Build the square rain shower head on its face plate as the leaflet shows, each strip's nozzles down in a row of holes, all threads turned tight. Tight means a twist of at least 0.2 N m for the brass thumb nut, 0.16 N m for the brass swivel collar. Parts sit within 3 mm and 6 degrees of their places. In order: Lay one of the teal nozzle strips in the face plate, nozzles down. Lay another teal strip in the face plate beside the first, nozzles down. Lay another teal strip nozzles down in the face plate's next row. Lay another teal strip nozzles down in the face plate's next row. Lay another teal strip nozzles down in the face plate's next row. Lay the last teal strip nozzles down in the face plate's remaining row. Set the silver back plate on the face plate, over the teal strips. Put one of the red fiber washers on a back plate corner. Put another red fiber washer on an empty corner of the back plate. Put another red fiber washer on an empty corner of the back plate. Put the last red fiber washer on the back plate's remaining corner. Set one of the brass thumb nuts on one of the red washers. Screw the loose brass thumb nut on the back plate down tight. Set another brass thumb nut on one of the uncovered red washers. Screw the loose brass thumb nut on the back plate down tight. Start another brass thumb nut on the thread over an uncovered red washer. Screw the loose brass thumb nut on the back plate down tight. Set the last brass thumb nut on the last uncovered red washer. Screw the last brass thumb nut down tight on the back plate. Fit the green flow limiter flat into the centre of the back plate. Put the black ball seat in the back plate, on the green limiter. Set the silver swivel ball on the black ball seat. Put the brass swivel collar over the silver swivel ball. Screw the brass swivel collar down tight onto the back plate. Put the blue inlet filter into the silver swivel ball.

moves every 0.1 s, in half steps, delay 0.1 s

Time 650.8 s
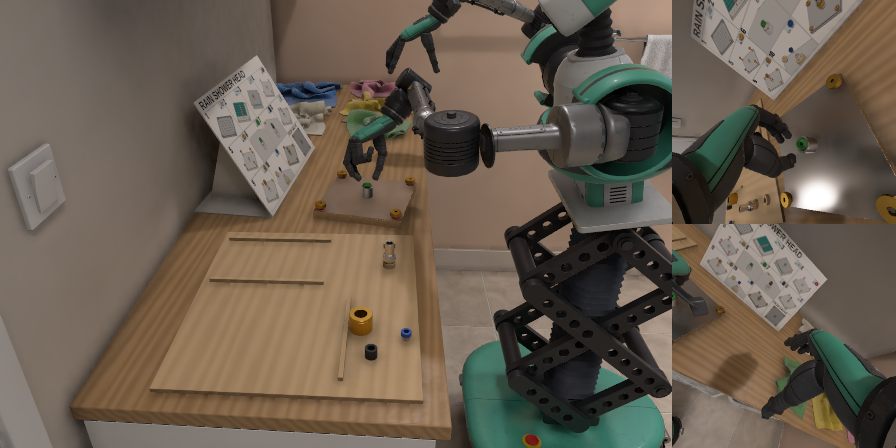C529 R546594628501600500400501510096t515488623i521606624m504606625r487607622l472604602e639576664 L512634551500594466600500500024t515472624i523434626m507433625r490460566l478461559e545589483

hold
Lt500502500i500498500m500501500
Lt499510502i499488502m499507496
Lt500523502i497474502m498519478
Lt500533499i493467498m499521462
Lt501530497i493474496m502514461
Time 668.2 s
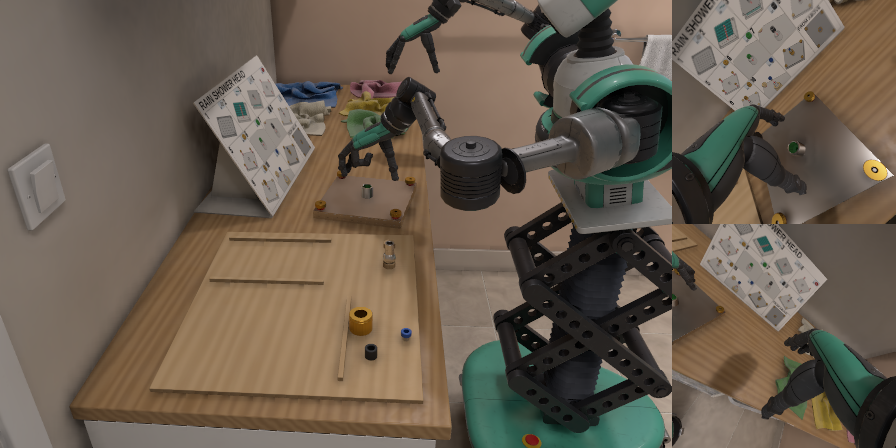C529 R546594628501600500400501510096t515488623i521606624m504606625r487607622l472604602e639576665 L513634553500600500593500465096t515512623i524394624m506394625r490460566l479461560e549592460

L498484450500502500500t500484501i500510501m500510500
L496476425500504500500t500484501i500512501m500512500
L496470414500504500500t500486500i500512500m500512500
L496466406500504500500t500486500i500511500m500512500e546482416
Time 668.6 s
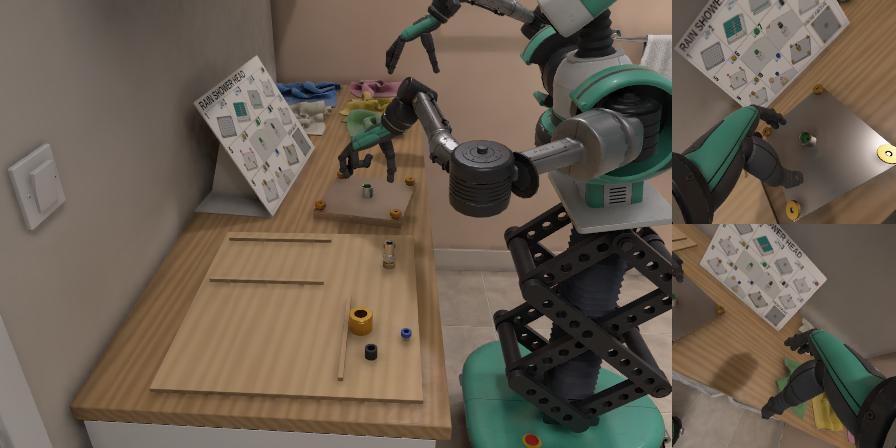C529 R546594628501600500400501510096t515488623i521606624m504606625r487607622l472604602e639576664 L513630541500600500593500463076t515496624i524406626m506405625r490460566l479461560e555591446

L497466405500506500500t500487500i500511500m500512500e553480420
L497466405t500487500i500511500m500512500e559484421
L495468404501504498500t500489500i500511500m500512500e562486432
L493470403498506499500t500491500i500512500m500512500e566486437
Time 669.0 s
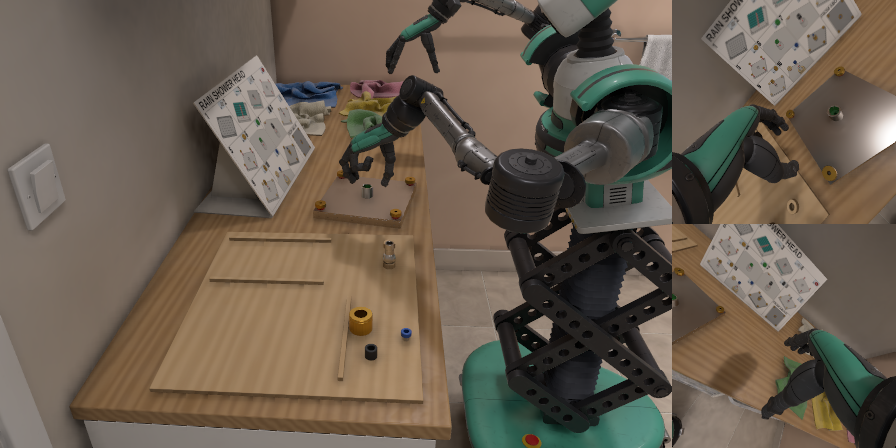C529 R546594628501600499400501510096t515488623i521606624m504606625r487607622l472604602e639576664 L512623520499600500592501460045t515480624i524420626m506420625r490460566l479461560e568587429

L495470404498506499500t500499500i500512500m500512500
L496474402500504500500t500499500i500506500m500505500
L494478401500504500500t500502500m501500500
L494482401500504500500t500495499i500502499m500501499l500500499
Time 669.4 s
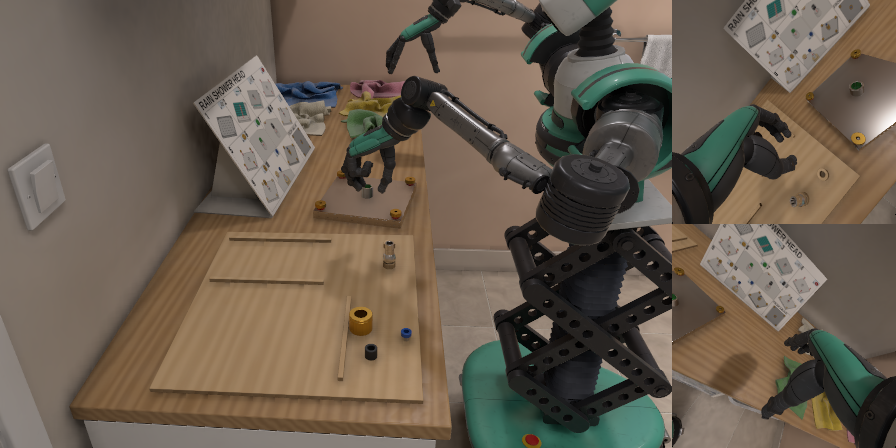C529 R546594628501600500400501510096t515488623i521606624m504606625r487607622l472604602e640575664 L511617499499600500590501456029t515475624i524432626m506431625r490460566l479461560e583585418

L494488401501504498500t500499500i500502500m500502500l501500500
L495494399499504497500t500499500i500502500m500501500
L494498398498504499500t500495499i500504499m500503499r500500498l500500499
L495506399500504500500t500500501i500501500m500501500r500500501l499500500
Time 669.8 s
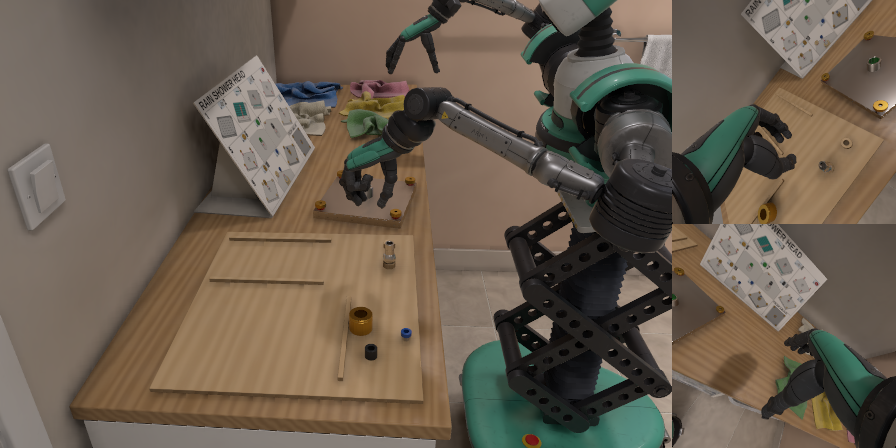C529 R546594627501600500400501510096t515488623i521606624m504606625r487607622l472604602e640575664 L510614476500600500588500453025t515474624i524434626m506432625r490460566l479461560e597583412

L495514399500504500500t500495499i500502499m500503499r500500499l500500499
L494522401500506500500t500502501i500497501m500500501r500500501l500500501
L495528404
L496536406500504500500m500499501
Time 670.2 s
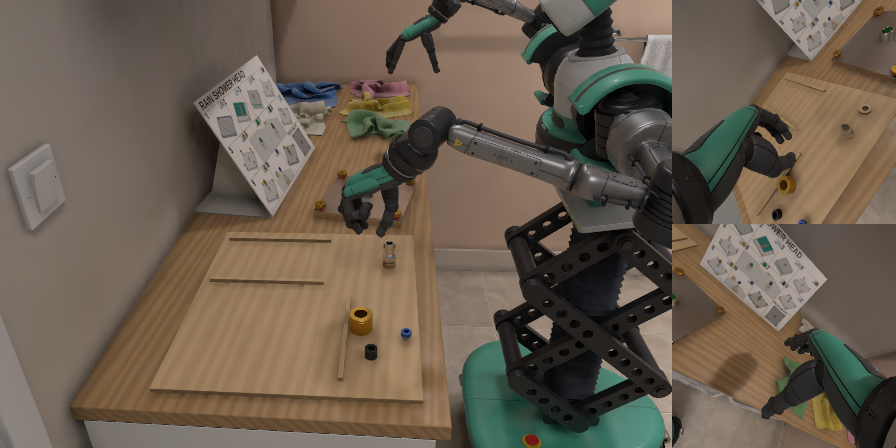C529 R546594627501600500400501510096t515488623i521606624m504606625r487607622l472604602e640575664 L510618454500600501586501450022t515471624i524435625m506434625r490460565l478461559e608582410

L495542408500506500500
L494550413
L495554415497504501500e508506498
L496558421497504501500e501508498
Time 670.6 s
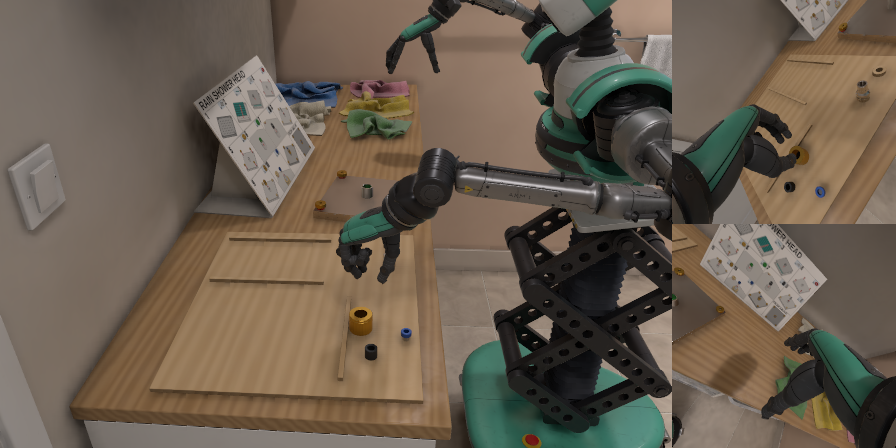C529 R546594627501600500400501510096t515488623i521606624m504606625r487607622l472604602e639576664 L509628435500600501585501447024t515473625i524433626m506433625r490460566l478461560e611582409

L497556431500504500500e494508499
L497544447
L499532462500502500500
L500516481
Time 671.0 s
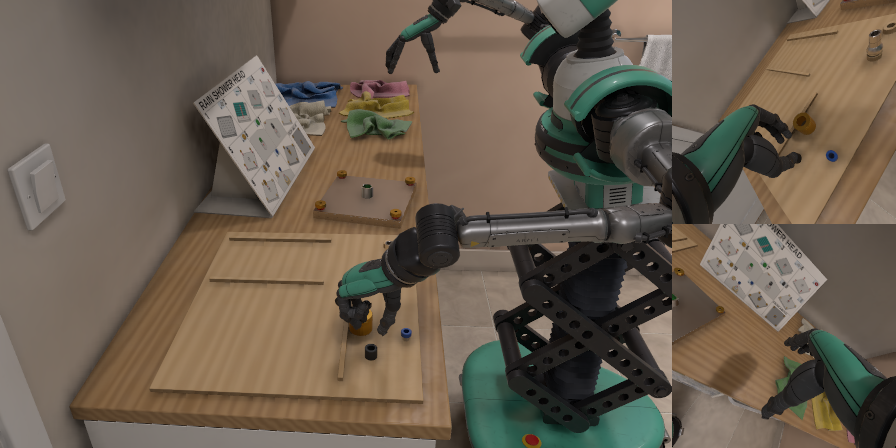C529 R546594627500600500400500510096t515488623i521606624m504606625r487607622l472604602e639576664 L508639421500600501583500445024t515473625i524433626m506433625r490460566l478461560e609584409

hold
hold
hold
hold
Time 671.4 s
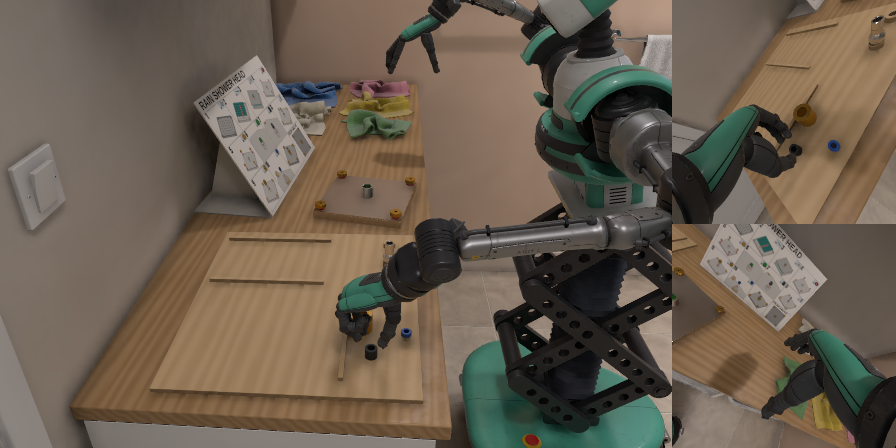C529 R546594628501600500400501510096t515488623i521606624m504606625r487607622l472604602e639576665 L508640419500600501583500444024t515473625i524433626m506433625r490460566l478461560e609584410

hold
hold
L501510498
L501518498
L500520500
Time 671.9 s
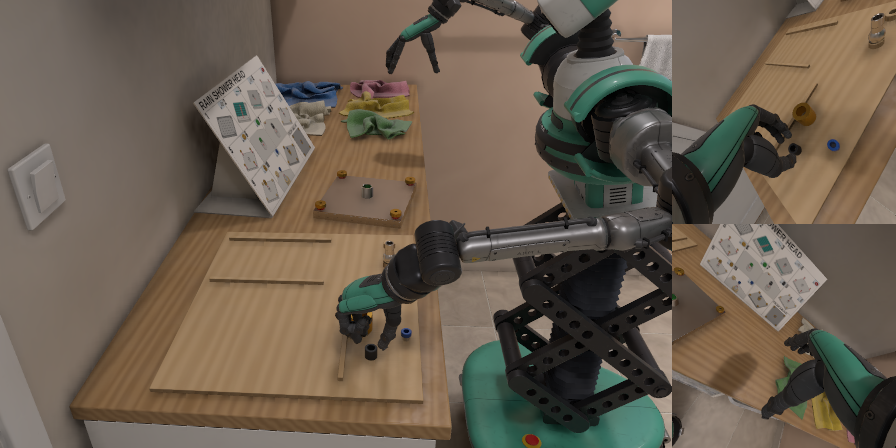C529 R546594627501600500400501510096t515488623i521606624m504606625r487607622l472604602e639576665 L508642419500600501583500444024t515473625i524433626m506433625r490460566l478461560e609584410

L500518500
L500516500
L500512500499500502500
L500506500
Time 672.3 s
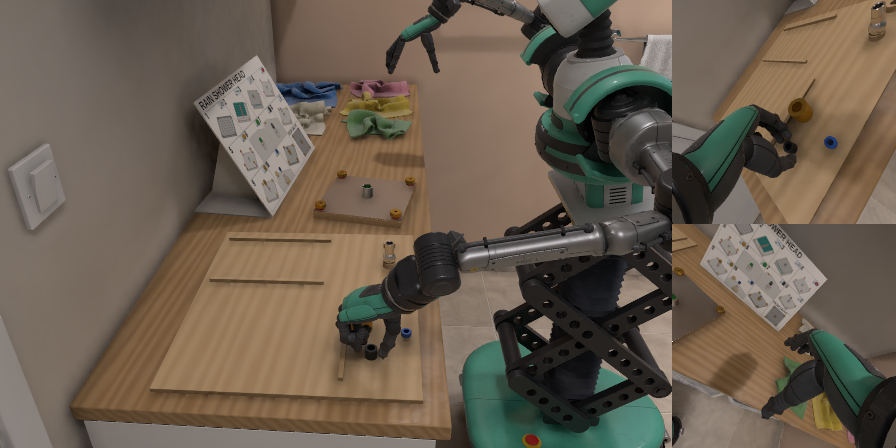C529 R546594627501600500400501510096t515488623i521606624m504606625r487607622l472604602e639576665 L508646419500600501583500444024t515473625i524433626m506433625r490460566l478461560e609584410

hold
hold
Lt500494500i500506500m500505500
hold
Lt500494500i500507500m500505500
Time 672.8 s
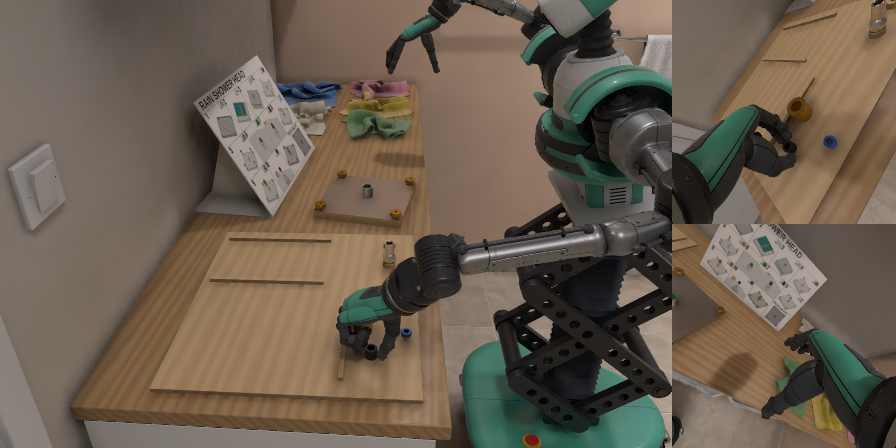C529 R546594627501600500400501510096t515488623i521606624m504606625r487607622l472604602e639576665 L508646419499600500583501444017t515469625i524437626m506437625r490460566l478461560e609584410

Lt500495500i500507500m500505500
Lt500500499i500502500m500505500
Lt500497499i500504499m500501499
Lt501492498i499505498m500502499r500500499l501500499
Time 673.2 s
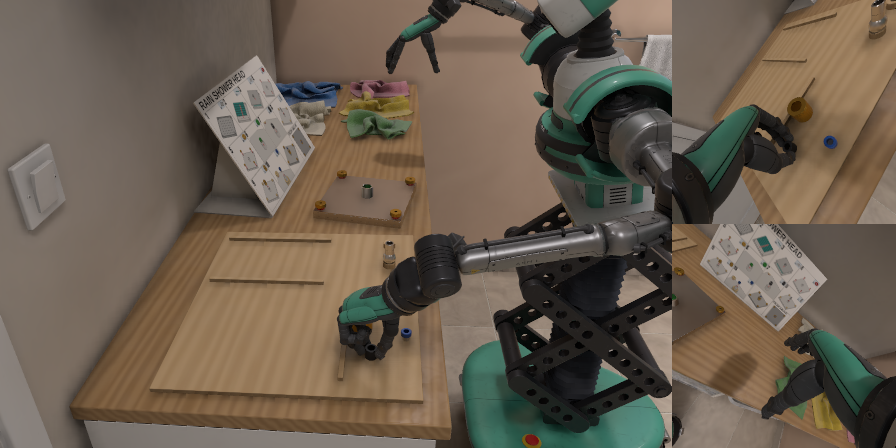C529 R546594628501600500400501510096t515488623i521606624m504606625r487607622l472604602e639576665 L508646419499600500583501444014t515469625i524440626m506441626r490460566l478461560e609584410

Lt501487497i499506498m500503498r500500497l501500497
Lt501487496i498506498
Li498507498m500505498r500500497l501500497
Lr500500497l501499497
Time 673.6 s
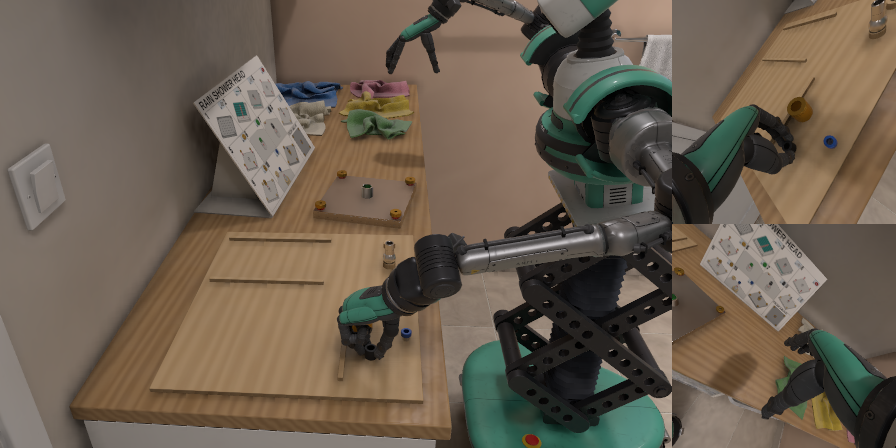C529 R546594627501600500400501510096t515488623i521606624m504606625r487607622l472604602e639576665 L508646419499600500583501444012t515467624i524440626m506440625r490460563l479461557e609584410

hold
Li499508497r500500497l500500498
L502492501r500500497l500500498
L501480505
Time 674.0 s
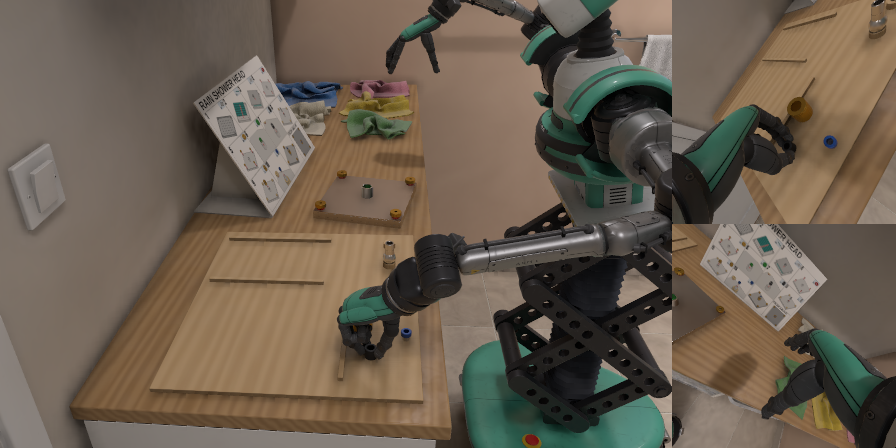C529 R546594627501600500400501510096t515488623i521606624m504606625r487607622l472604602e639576665 L508646419499600500583501444011t515467624i524441626m507440625r490460559l479460554e609584410

L501466517
L500458535t502488497r500499498l500499498
L500452554
L501446573
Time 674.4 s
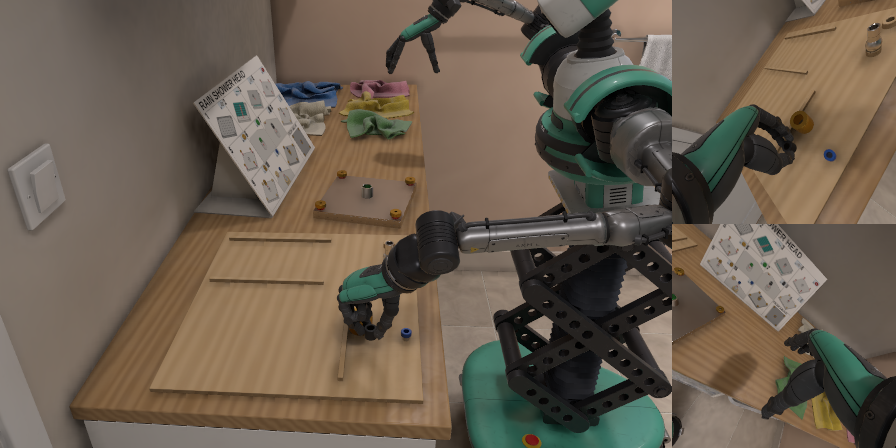C529 R546594627501600500400501510096t515488623i521606624m504606625r487607622l472604602e639576665 L508637427499600500583501444011t515467624i525441626m507440625r490459557l479459552e610583409

L502446585t503487497r499499499l500499499
L503448593t503487496
L502454594501502498500r499498499
L502462597t502487496
